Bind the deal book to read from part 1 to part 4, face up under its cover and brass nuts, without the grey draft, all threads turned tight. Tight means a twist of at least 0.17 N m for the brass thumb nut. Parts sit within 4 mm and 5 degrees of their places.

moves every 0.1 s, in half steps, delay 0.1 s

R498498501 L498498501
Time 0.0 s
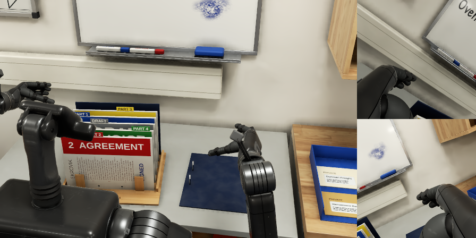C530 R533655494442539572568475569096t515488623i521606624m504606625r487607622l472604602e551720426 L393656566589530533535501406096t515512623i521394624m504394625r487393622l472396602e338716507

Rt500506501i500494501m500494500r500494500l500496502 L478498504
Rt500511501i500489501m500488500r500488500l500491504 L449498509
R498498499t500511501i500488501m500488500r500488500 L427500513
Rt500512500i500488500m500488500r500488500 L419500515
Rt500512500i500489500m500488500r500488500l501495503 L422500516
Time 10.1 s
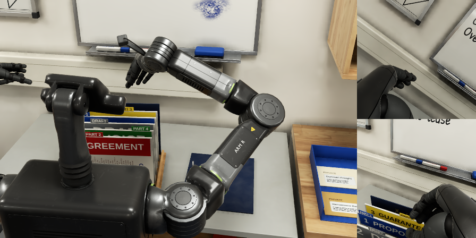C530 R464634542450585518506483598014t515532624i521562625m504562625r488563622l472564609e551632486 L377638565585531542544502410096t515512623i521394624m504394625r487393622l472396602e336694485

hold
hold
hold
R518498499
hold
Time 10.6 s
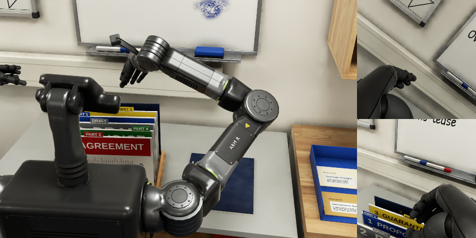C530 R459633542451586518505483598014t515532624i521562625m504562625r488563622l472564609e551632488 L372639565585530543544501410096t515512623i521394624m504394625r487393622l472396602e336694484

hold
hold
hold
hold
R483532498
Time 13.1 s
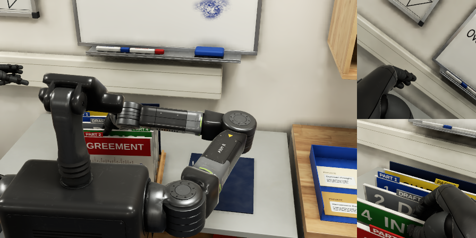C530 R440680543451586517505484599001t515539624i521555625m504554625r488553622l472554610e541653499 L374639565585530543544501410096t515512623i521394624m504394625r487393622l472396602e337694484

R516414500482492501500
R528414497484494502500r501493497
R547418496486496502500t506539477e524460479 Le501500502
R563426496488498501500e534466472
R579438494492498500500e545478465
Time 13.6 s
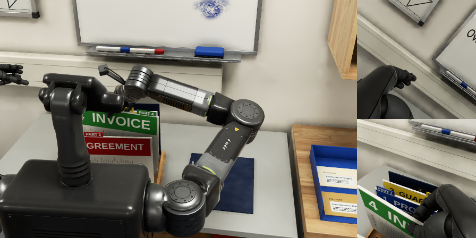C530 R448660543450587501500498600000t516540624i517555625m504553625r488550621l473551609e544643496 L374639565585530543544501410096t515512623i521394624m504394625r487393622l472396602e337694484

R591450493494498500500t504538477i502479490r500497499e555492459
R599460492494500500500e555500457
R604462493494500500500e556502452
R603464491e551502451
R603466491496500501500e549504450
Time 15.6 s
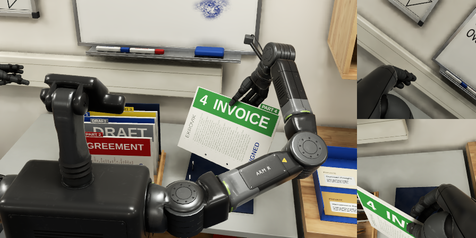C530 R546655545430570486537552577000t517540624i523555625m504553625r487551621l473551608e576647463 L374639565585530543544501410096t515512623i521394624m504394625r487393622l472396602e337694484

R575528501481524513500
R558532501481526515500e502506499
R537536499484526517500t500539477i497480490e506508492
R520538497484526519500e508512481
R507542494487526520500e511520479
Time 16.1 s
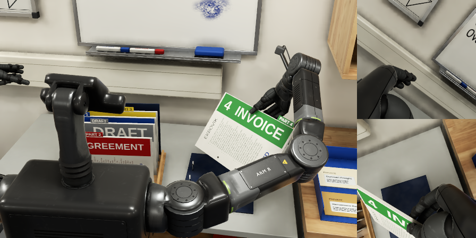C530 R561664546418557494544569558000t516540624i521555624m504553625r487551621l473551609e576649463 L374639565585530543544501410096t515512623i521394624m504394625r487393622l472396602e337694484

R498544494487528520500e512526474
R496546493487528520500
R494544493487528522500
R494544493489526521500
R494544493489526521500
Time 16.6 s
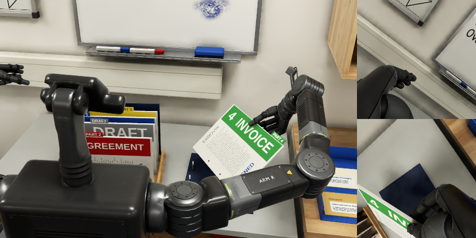C530 R560676545409541510541583538000t516540624i520555624m504553625r487551621l473551608e580655456 L374639565585530543544501410096t515512623i521394624m504394625r487393622l472396602e337694484

R494546493489528521500
R494546493492528523500
R494544491494526524500
R494544491496526524500
R492544494498526523500
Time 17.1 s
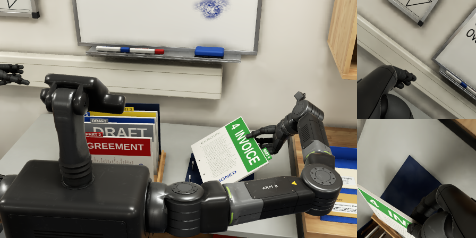C530 R559688545408523530531593522000t516539624i520555624m504554625r487551621l473551609e582660447 L374639565585530543544501410096t515512623i521394624m504394625r487393622l472396602e337694484

R492546494498526525500
R492546494498526525500
R492544492498526525500
R490544492498526525500
R490546494498526525500
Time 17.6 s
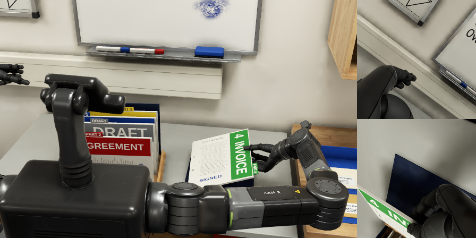C530 R557700545415504552514598515000t516539624i520555624m504554625r487551621l473551608e584663438 L374639565585530543544501410096t515512623i521394624m504394625r487393622l472396602e337694484

R492542494497524521500
R495524495498516515500t500539477i500481491m501490495
R497506497500506506500
hold
hold
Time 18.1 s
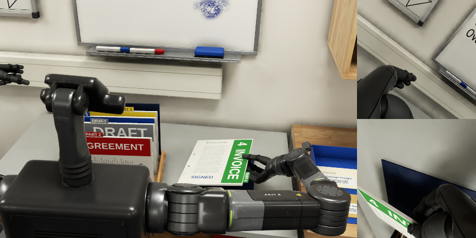C530 R556708544423495564504599512000t515539624i519555624m505554625r487552621l473551608e584664434 L374639565585530543544501410096t515512623i521394624m504394625r487393622l472396602e337694484

R498496499501500502500
hold
R500502500505494503500
R501508504511484503500
R502510506513482503500
hold
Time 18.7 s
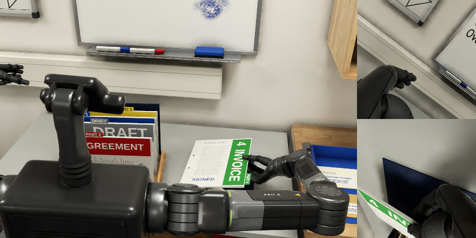C530 R557709544420492560502599516000t515539624i519555624m505554625r487552621l473551608e584665436 L374639565585530543544501410096t515512623i521394624m504394625r487393622l472396602e337694484

hold
hold
hold
hold
R498498499
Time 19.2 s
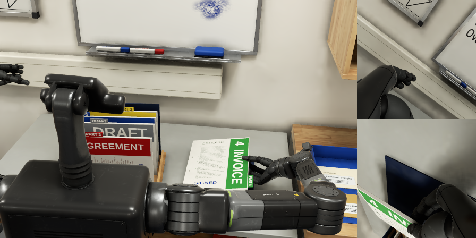C530 R557709545418490556501598520000t515539624i519555624m505554625r487552621l473551608e584667438 L374639565585530543544501410096t515512623i521394624m504394625r487393622l472396602e337694484

R496498501
hold
hold
hold
R499502496
R501510496498498501500
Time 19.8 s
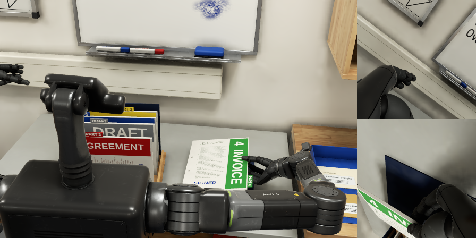C530 R556710545418490556501598519000t515539624i519555624m505554625r487552621l473551608e584667438 L374639565585530543544501410096t515512623i521394624m504394625r487393622l472396602e337694484

R501512498
R499510498
R499508498
R499508498
R500504500
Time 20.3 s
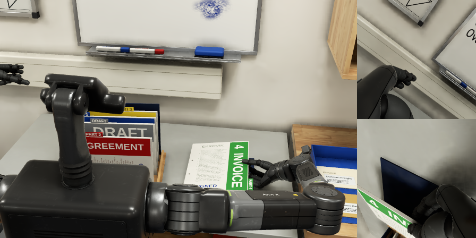C530 R557713545417491555502598519000t515539624i519555624m505554625r487552621l473551608e583668439 L374639565585530543544501410096t515512623i521394624m504394625r487393622l472396602e337694484

hold
hold
hold
R497496497500502500500
R499496496500504500500
hold
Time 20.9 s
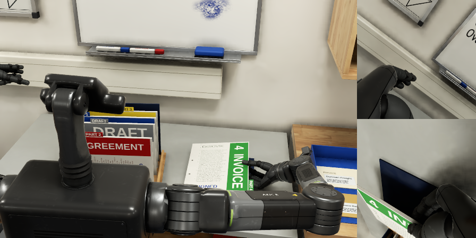C530 R557714545417491556502598519000t515540624i519555624m505554625r487551621l473551608e583668439 L374639565585530543544501410096t515512623i521394624m504394625r487393622l472396602e337694484

hold
R498498501
R499498502
hold
R499496498
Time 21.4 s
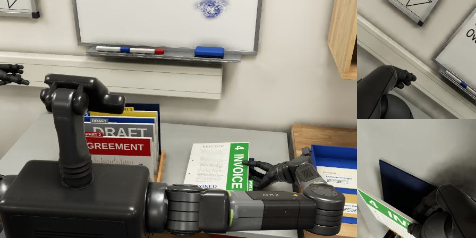C530 R557714545418491557502598519000t515540624i519555624m505554625r487551621l473551608e583668438 L374639565585530543544501410096t515512623i521394624m504394625r487393622l472396602e337694484

hold
hold
hold
R498496499
Rt500539476r502493497
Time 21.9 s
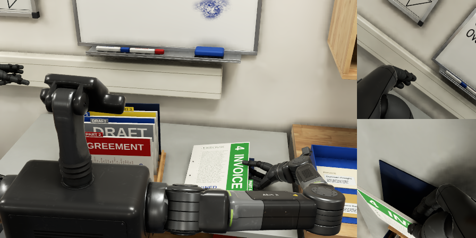C530 R557714545418491557502598519000t515539624i519555624m505554625r487552621l473551608e583668438 L374639565585530543544501410096t515512623i521394624m504394625r487393622l472396602e337694484

R498502499498500501500
R498510499497500497500t499531484i501485493m500492496r501495498
R498514499497500497500t499511496i501495498m500497499r500498499
R498514499495502497500t500499500i499501500m500501500r499500500l500501500
R498510499485502490500i499502500m500502500r500501500l500502500
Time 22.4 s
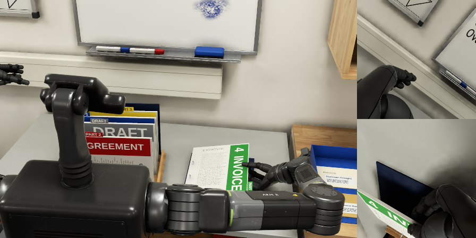C530 R557716545418494557505598517001t515538624i521554624m505554625r487552621l473551608e583668439 L374639565585530543544501410096t515512623i521394624m504394625r487393622l472396602e337694484

R496502499477502483500t500499500i499502500m500502500r500502500l500503500e501482510
R496498501474504478500t500499500i499502500m500502500r500503500l500503500
R496498501473506476500t500495500i500505500m500505500r500505500l500506500
R496500501473504476500i501506501m500505500r500510500l499507500
R500500500474504478500i502505501m500504500r500508499l499507500
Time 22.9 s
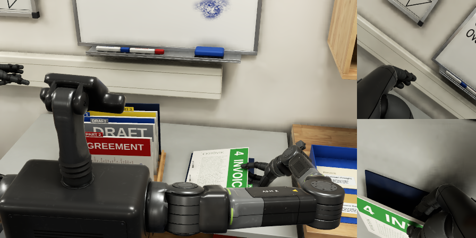C530 R557719545421518558520598498008t515535625i519559624m505558625r487557622l473555609e583665441 L374639565585530543544501410096t515512623i521394624m504394625r487393622l472396602e337694484

R502502499472504479500i501502501r501505499l499507500
R504504499472506479500i501499500r501500500l500506500
R506502500476504479500m499500500r500498501
R510502499479504483500l501501500
R516502498484502488500
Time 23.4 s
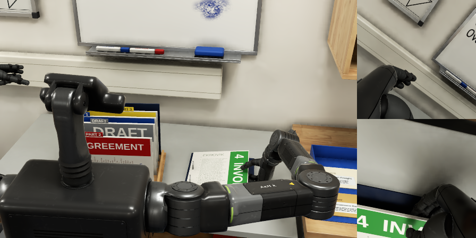C530 R558721545429546554538589474015t515532624i521562625m504562625r488564622l472568609e582663448 L374639565585530543544501410096t515512623i521394624m504394625r487393622l472396602e337694484

R521500494492502494500l500498500
R527500493497500497500l500497500
R531496492l500496500
R537492492
R537490492
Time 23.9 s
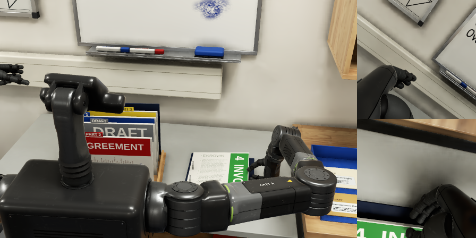C530 R564722544433554551543584467015t515532624i521562625m504562625r487564622l472566609e582663450 L374639565585530543544501410096t515512623i521394624m504394625r487393622l472396602e337694484

R523494494
hold
hold
hold
R490464503503496497500
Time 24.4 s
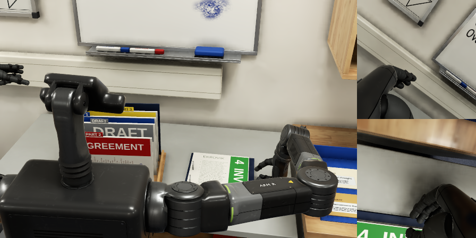C530 R570721543433554551543584467015t515532624i521562625m504562625r487563622l473565609e582663449 L374639565585530543544501410096t515512623i521394624m504394625r487393622l472396602e337694484

R479434506505492495500
R465422509510486491500e503476495
R451430511512482491500
R442434515515478488500
R434438517517474485500
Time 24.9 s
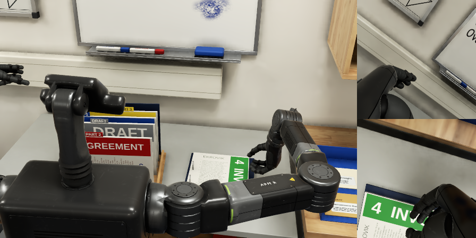C530 R561706545431555547552583479015t515532624i521562625m504562625r487563622l473565609e582659449 L374639565585530543544501410096t515512623i521394624m504394625r487393622l472396602e337694484

R432438518519472485500
R430438518519472485500
R430438518519472485500
R430440518518472483500
R430440518518472483500
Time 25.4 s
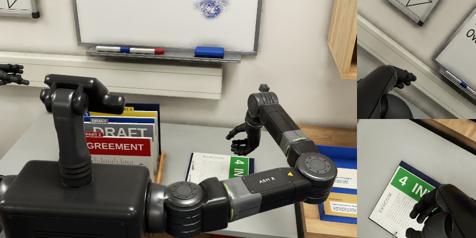C530 R543690550429558539565575507015t515532624i521562625m504562625r487563622l473565609e581656453 L374639565585530543544501410096t515512623i521394624m504394625r487393622l472396602e337694484

R430440518519472485500e486478535
R430438518519472485500
R432438518519474485500
R432440516519474485500
R432440518519472485500
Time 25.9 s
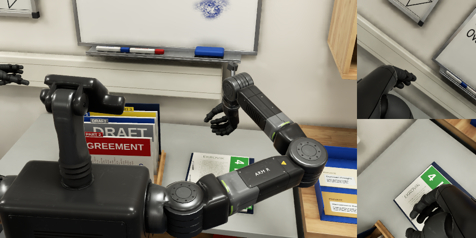C530 R525675555429563531570561536015t515532624i521562625m504562625r487563622l473565609e577651462 L374639565585530543544501410096t515512623i521394624m504394625r487393622l472396602e337694485

R430440518517472485500
R430438518519472485500
R432440516519474485500
R432440516519474485500e468468537
R430440516519472485500
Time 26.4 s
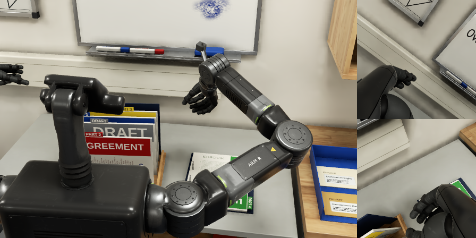C530 R507659560432569524565543562015t515532624i521562625m504562625r487563622l473565609e570646473 L374639565585530543544501410096t515512623i521394624m504394625r487393622l472396602e337694485

R432444516519472485500
R432456516519474485500
R430468516519474485500
R426488517519474485500
R424508518519472485500e465496532
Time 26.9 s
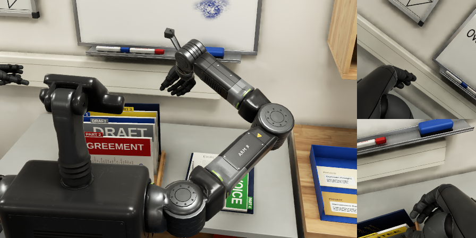C530 R488648565437575519552522583015t515532624i521562625m504562625r487563622l473565609e560639483 L374639565585530543544501410096t515512623i521394624m504394625r487393622l472396602e337694484

R424524518519472485500e465502532
R424530518519474485500e463506532
R424536516519474485500
R422536518519474485500
R422536518519474487500
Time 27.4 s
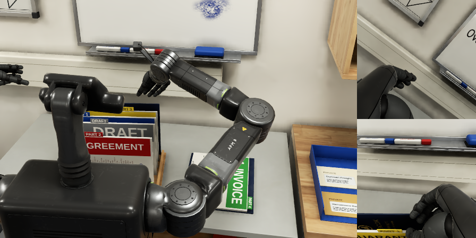C530 R467656570444581517531501595015t515532624i521562625m504562625r487563622l473565609e550640492 L374639565585530543544501410096t515512623i521394624m504394625r487393622l472396602e337694484

R424536518517474487500
R424536516517474485500e452512529
R427534515517476485500e449510528
R454520508512484491500e469510516
Re493506504
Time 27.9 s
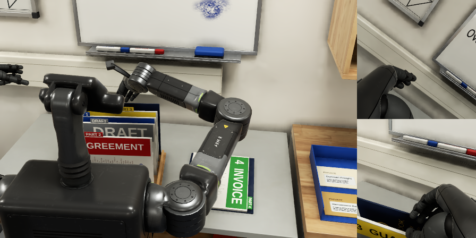C530 R447666575451585517507484598015t515532624i521562625m504562625r487563622l473565609e537643500 L373639565585530543544501410096t515512623i521394624m504394625r487393622l472396602e337694484

hold
hold
hold
hold
hold
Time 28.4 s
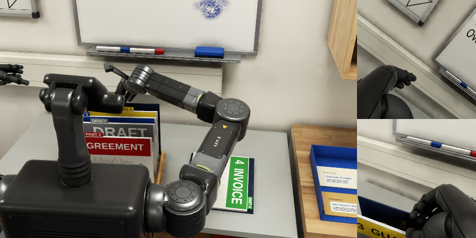C530 R447667575451585518506483598015t515532624i521562625m504562625r487563622l473565609e536644501 L374639565585530543544501410096t515512623i521394624m504394625r487393622l472396602e337694484

R504496499
hold
hold
hold
hold
R487518497
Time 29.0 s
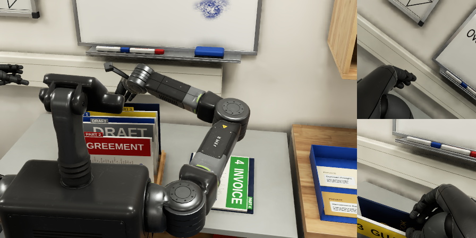C530 R447666575451585518506483598015t515532624i521562625m504562625r487563622l473565609e536644501 L374639565585530543544501410096t515512623i521394624m504394625r487393622l472396602e337694484

R475538498
R477546500
R487538499
R495536497
R499534496t500503500i500498500m500498500r500496500l500497500e499516502
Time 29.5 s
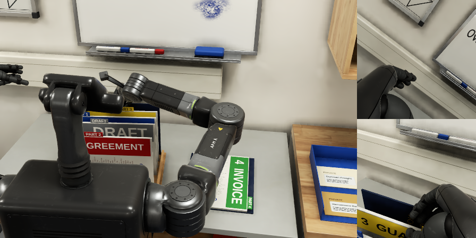C530 R443675575451585518506483598015t515532624i521562625m504562625r487563622l473565609e533649503 L373639566585530543544501410096t515512623i521394624m504394625r487393622l472396602e337694484

R501522498t500505500i500496500m500496500r500494500l500495500e502508499
R501508498t500505500i500496500m500496500r500494499l500495500e500502500
Rt500505500i500495500m500495500r500494499l500495500
Rt500505500i500495500m500495500r500494500l500495500
Rt500503500i500495500m500495500l500495500
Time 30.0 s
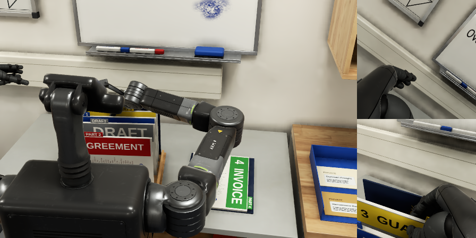C530 R442680575451585518506483598005t515537625i521558625m504557625r487555621l473559609e533651503 L374639565585530543544501410096t515512623i521394624m504394625r487393622l472396602e337694484

Rt500500499i500501500m500495500r501500500l500496500
R502492499t501512496i500495498m501498499r501497499l500496500
R504466501492496500500t503529488i499487495m501495497r501496498
R508434500484492500500t505541478i499479490m501491494r501495498
R516414500482492501500t506542475i498478489m501489494r501493497l501497499
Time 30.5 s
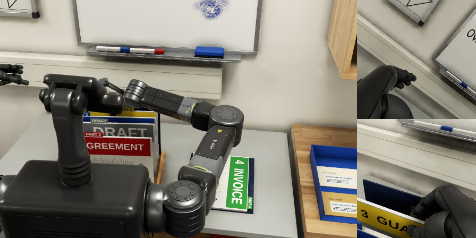C530 R442678576451586515505485599001t515538625i521555625m504554625r487553622l472553610e533650503 L374639566585530543544501410096t515512623i521394624m504394625r487393622l472396602e337694484

R528412497484494502500t506541476i499477489
R547418496488496501500l502497499
R567428495492498500500i498478489e525470483
R583440493494498500500l500499500e538476478
R595452492e549488473
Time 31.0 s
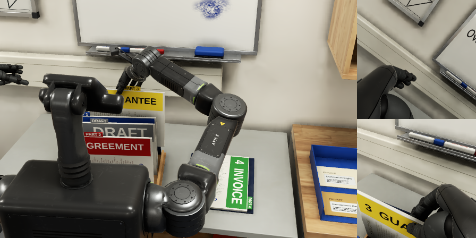C530 R451658575450587501500498600000t517540624i521555626m506553625r488551621l473550609e535640501 L373639565585530543544501410096t515512623i521394624m504394625r487393622l472396602e337694484

R603460491e554494469
R605466491e553498467
R605466491502500499500e550500468
R605466491e549500464
R607468490t504540476i498476488l500501500e543498466
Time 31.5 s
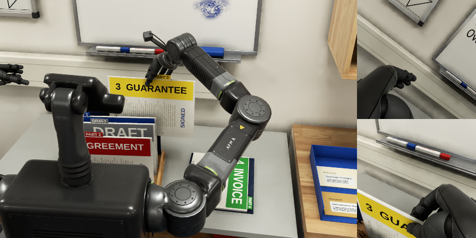C530 R478648574450587501499499600000t517540624i521555626m506553625r488551621l473550609e549638492 L374639565585530543544501410096t515512623i521394624m504394625r487393622l472396602e337694484

R607466490
R603472490500500500500
R598472489498502501500
R591484484494506502500
R581494479488512503500
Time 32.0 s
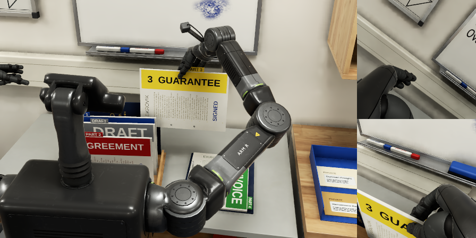C530 R505641572450587501500499600000t517540624i521555626m506553625r488551621l473551609e559639484 L374639565585530543544501410096t515512623i521394624m504394625r487393622l472396602e337694484

R570506473481516505500
R561512472477518506500e517496479
R558520470475522507500e520496474
R555520467475524507500
R553522467473522507500
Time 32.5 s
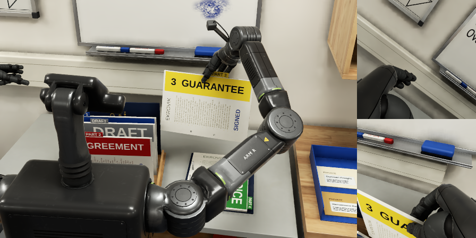C530 R523644565445584494514516598000t517540624i521555626m506553625r488551621l473551609e565639478 L374639565585530542544501410096t515512623i521394624m504394625r487393622l472396602e337694484

R553524467473522507500
R555526467473522507500
R555524467473522509500
R555522467474522513500
R555522465477522514500
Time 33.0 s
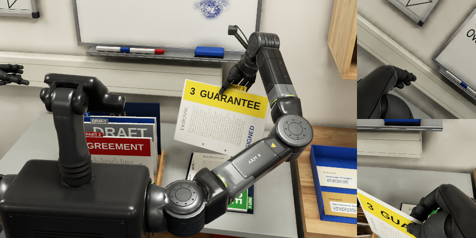C530 R538650557437577487532540586000t517540624i521555626m506553625r488551621l473551609e569641472 L374639565585530543544501410096t515512623i521394624m504394625r487393622l472396602e337694484

R555524465479524516500
R555526465478524518500
R557526464478522518500
R555524465478522518500
R552526468478524518500t503541476i498477488m499489494l500499500
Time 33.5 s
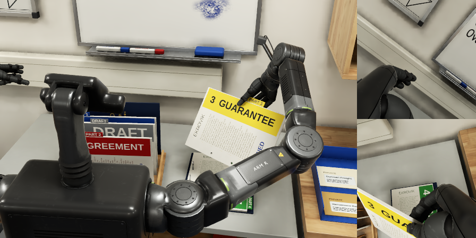C530 R552657548424564488540561568000t516540624i521555625m506553625r488551621l473551609e574645466 L374639565585530543544501410096t515512623i521394624m504394625r487393622l472396602e337694484

R546528469480524520500e512510476
R535534474482524519500e514510476
R524538481485524521500m501491495
R510544489487524522500
R500552494487526522500
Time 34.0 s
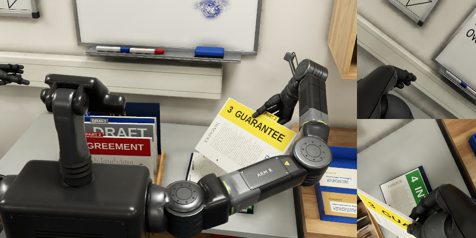C530 R563666542412547497541578547000t515539625i521554625m503553625r488551622l473550609e578649459 L374639565585530543544501410096t515512623i521394624m504394625r487393622l472396602e337694484

R495552495490528523500
R493552498490528523500
R491552498492528523500
R489554499492526523500
R489554499494526524500
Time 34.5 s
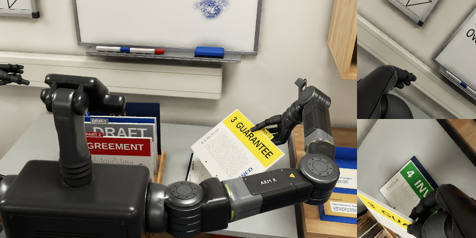C530 R562680543406529516533590530000t515539625i521554625m503553625r488552622l473550609e582656450 L374639565585530543544501410096t515512623i521394624m504394625r487393622l472396602e337694484

R489554499496526524500
R489554499496528526500
R489552499498528525500
R489552499498526525500
R489554499498526525500
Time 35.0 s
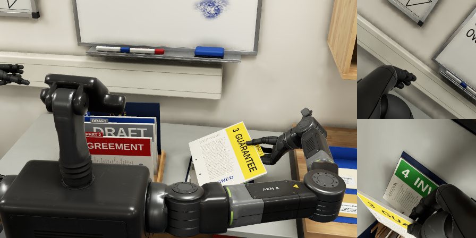C530 R559695544408509539518596520000t515539625i521554625m503554625r487552622l473550609e584661442 L374639565585530543544501410096t515512623i521394624m504394625r487393622l472396602e337694484

R487554499500528525500
R487550499500526523500
R493530498500516515500
R497508497500506506500
hold
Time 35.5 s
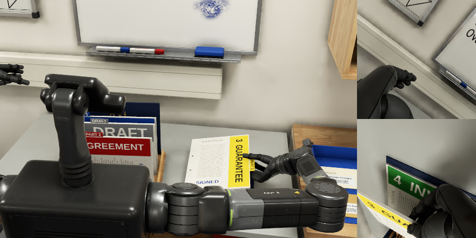C530 R557707545419493558503598517000t515539625i521554625m503554625r487552622l473550609e584664437 L374639565585530543544501410096t515512623i521394624m504394625r487393622l472396602e337694484

hold
hold
hold
R498496501501500502500
R496496499
hold
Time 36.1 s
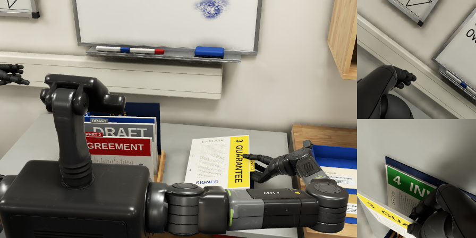C530 R557707545419493558503599517000t515539625i521554625m503554625r487552622l473550609e584664437 L374639565585530543544501410096t515512623i521394624m504394625r487393622l472396602e337694484

R498496499
hold
hold
R498510499499502502500
R498522499497504503500
